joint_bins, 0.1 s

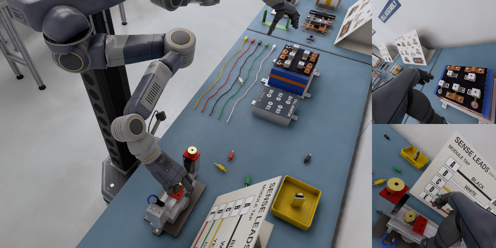R joints -39 86 101 112 -44 -78 -88, 475 -271 131, 0 0 -100, 99 11 0, 78, tips 15 2 124, 23 93 126, 6 96 125, -10 40 66, -21 39 59. L joints 85 69 -65 104 39 -94 55, 441 510 231, 8 1 -100, -59 -81 -6, 96, tips 15 12 123, 21 -106 124, 4 -106 125, -13 -107 122, -28 -104 102. Torso joints 638. Base. Camera 754 -587 902, -38 52 -76, 81 59 -1

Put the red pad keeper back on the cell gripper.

128 124 131 126 133 129 126 170 128 128 128 129 122 128 128 125 128 128 128 128 128 128 128 128 128 128 128 128 128 128 255 128 128 128 128 128 128 128 128 128 128 128 128 128 128 128 128 128 128 128
